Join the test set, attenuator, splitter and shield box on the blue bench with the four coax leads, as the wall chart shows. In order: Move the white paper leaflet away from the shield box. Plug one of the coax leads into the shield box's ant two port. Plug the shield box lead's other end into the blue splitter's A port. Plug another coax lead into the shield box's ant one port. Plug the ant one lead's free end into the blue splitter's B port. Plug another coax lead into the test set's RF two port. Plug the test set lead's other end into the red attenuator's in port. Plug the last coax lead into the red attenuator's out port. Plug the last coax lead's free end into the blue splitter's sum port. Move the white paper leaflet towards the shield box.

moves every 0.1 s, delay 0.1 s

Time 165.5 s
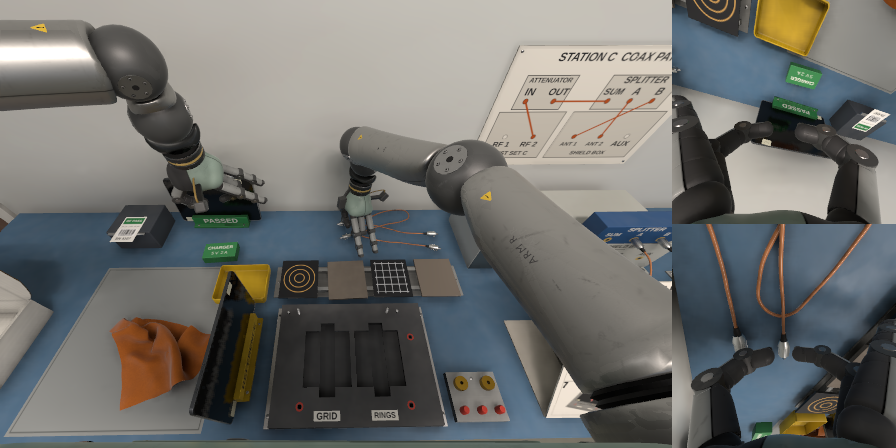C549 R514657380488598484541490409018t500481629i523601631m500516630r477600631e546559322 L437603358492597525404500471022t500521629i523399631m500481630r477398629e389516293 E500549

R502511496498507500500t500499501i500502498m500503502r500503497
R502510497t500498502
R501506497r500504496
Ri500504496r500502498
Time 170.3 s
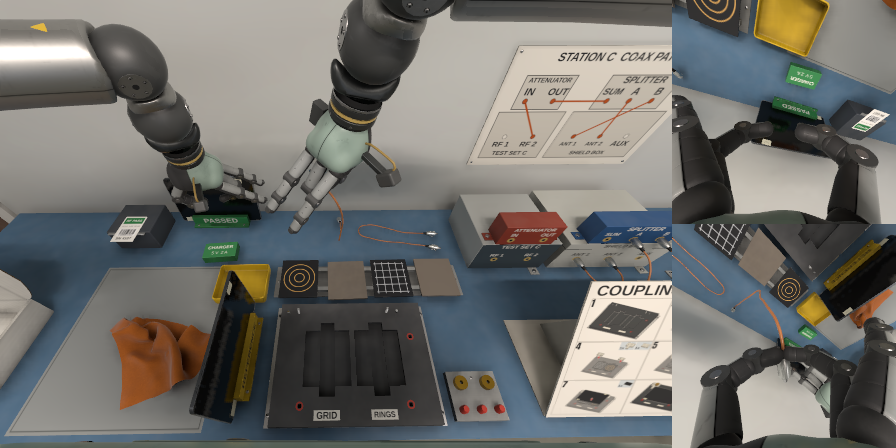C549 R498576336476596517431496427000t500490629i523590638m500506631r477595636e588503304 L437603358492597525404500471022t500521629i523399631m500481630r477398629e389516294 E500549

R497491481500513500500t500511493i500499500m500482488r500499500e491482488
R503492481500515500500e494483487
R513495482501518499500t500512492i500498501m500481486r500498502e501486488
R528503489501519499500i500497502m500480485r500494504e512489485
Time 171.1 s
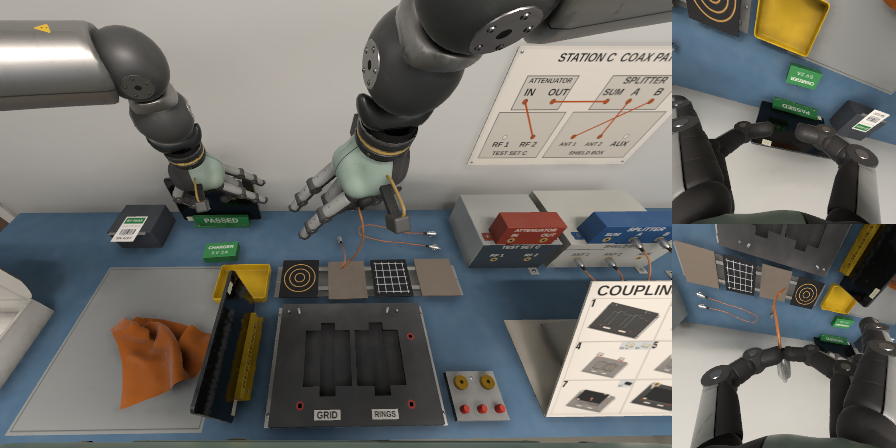C549 R514576327489595528405498468000t500490629i523587641m500506631r477589640e595494294 L439603359493597525404500471022t500521629i523399631m500481630r477398629e391516295 E500549

R558522511499512498500t500512492i500494503m500481486r500497502e533509485 L550515506498499500500
R554520509499512498500i500496502r500496502e531513487 L550515505498499499500
R550519507499512499500t500514490i500497501m500478483e529518490 L547514504
R543516507499510499500t500513491i500497501m500479484 L539512504499500499500
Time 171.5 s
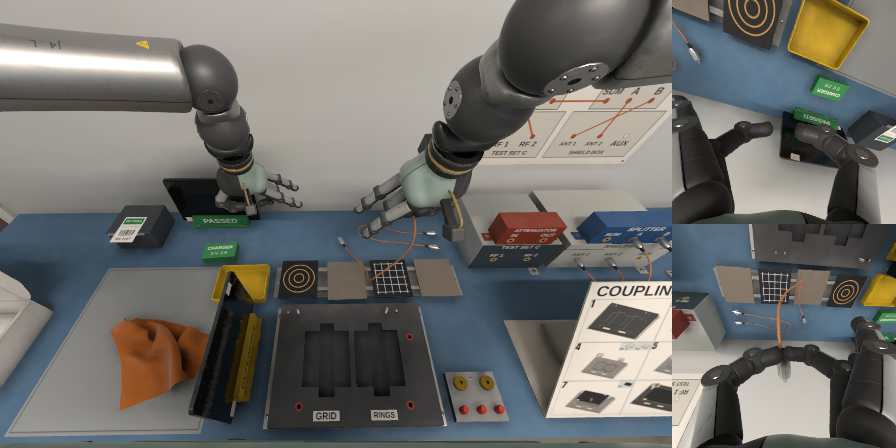C549 R541587332496596526401499489000t500490629i523580644m500506631r477584643e613502286 L461611361493598521405499470022t500521629i523399631m500481630r477398629e410518309 E500549

R535513505499508498500t500511493m500482488r500497501 L531510503
R521508503r500497501 L519506501
R508503501500502499500r500497501 L507502500
Rr500497501
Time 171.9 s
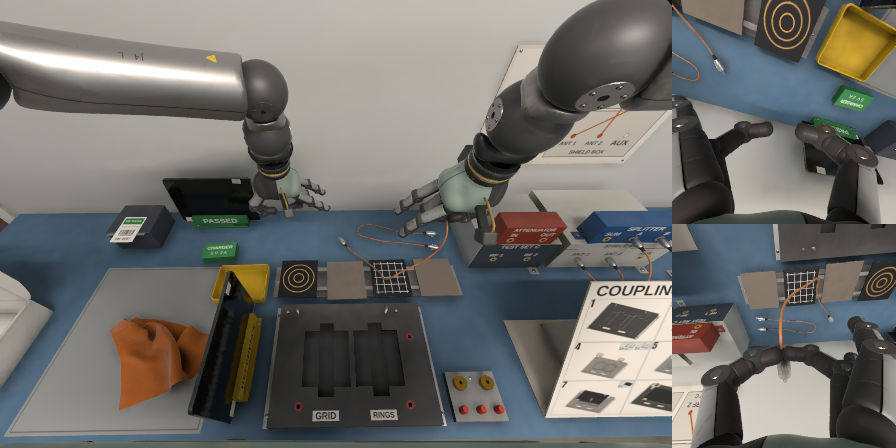C549 R553592334500597526400500498000t500490629i523577645m500506631r477580644e618506284 L472614363493598520404499470022t500521629i523399631m500481630r477398629e417519313 E500549

hold
hold
hold
hold
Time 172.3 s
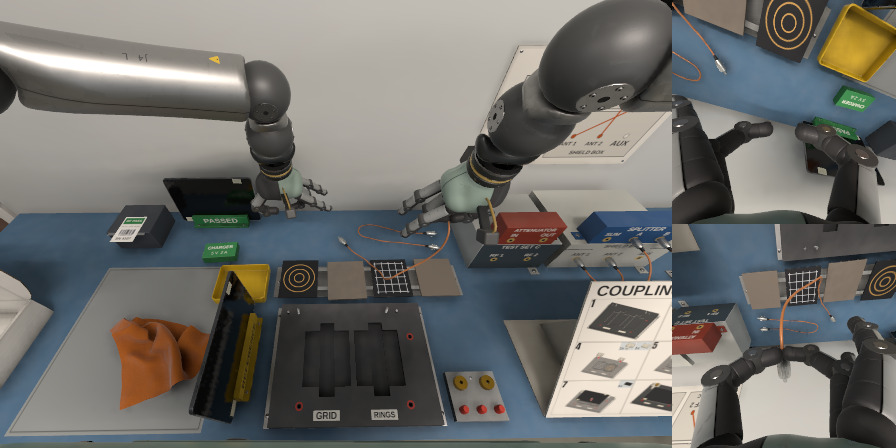C549 R554592334500597526400501499000t500490629i523577645m500506631r477577645e619506285 L473615363494598520404500470022t500521629i523399631m500481630r477398629e418520313 E500549

R498499499501500500500 L498499499
L497499499
hold
R499499499
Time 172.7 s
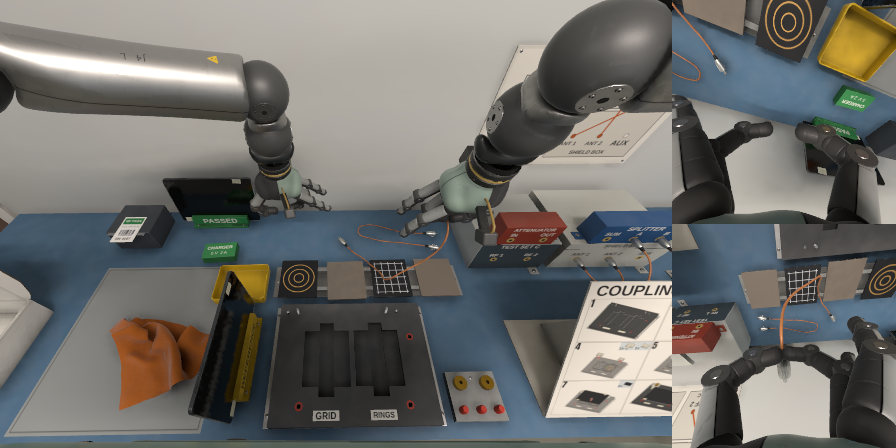C549 R553592334500596526400501499000t500490629i523577645m500506631r477577645e618506285 L472615363494598520404500470022t500521629i523399631m500481630r477398629e417520313 E500549

hold
L502502500500499500500
R500499499 L514513503499496499500
L527525506499493499500
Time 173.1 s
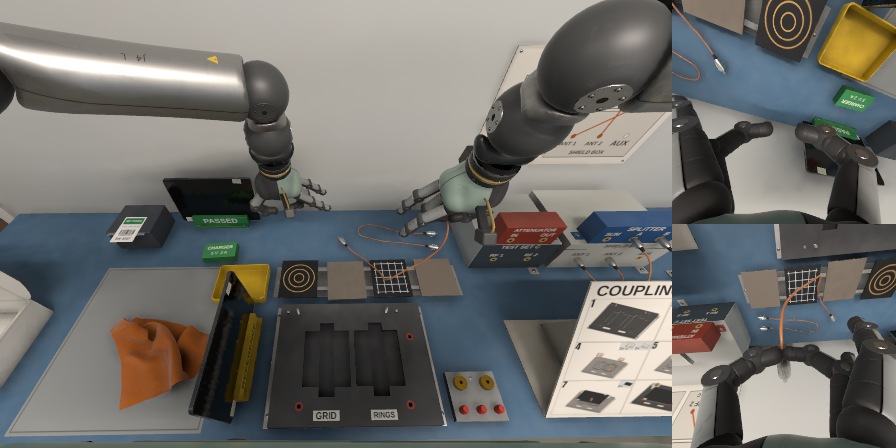C549 R553592334500596526400501499000t500490629i523577645m500506631r477577645e618506285 L473615363493598520405500470022t500521629i523399631m500481630r477398629e418520313 E500549

L537535508499491499500
L541538510499490498500e546528517
L542540510499490498500e549531514
L541538509499490498500e550533510
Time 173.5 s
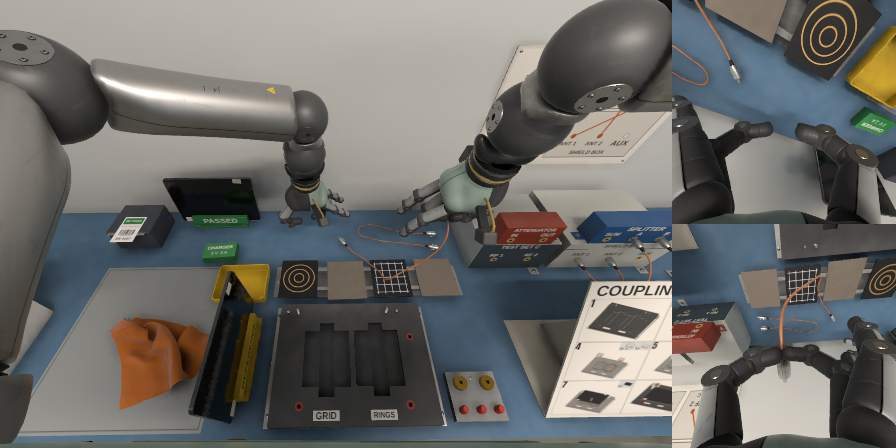C549 R553592335500596526400501499000t500490629i523577645m500506631r477577645e618506285 L487629367493598517409501458022t500521629i523399631m500481630r477398629e433530320 E500549

L539537508499490498500e548532505
L536534508499491498500e546532501
L529527507500493498500
L522521505500495498500
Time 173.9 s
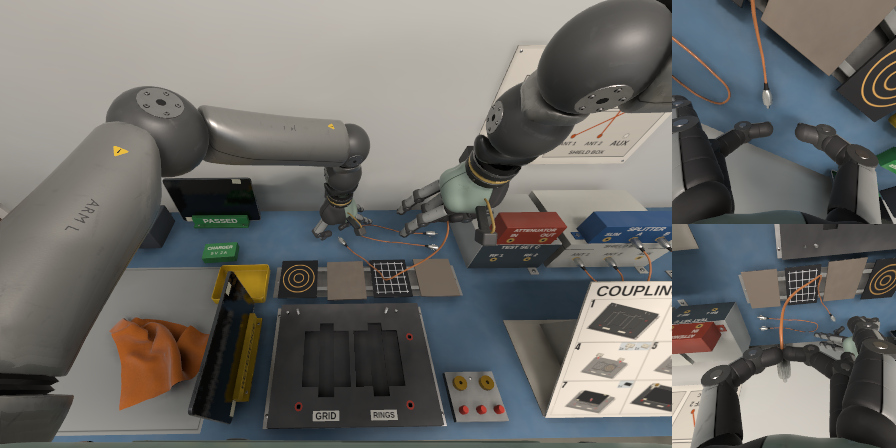C549 R553592334500596526400501499000t500490629i523577645m500506631r477577645e618506285 L504646371493599513417501445022t500521629i523399631m500481630r477398629e454543323 E500549

L511511502501497499500
hold
hold
hold
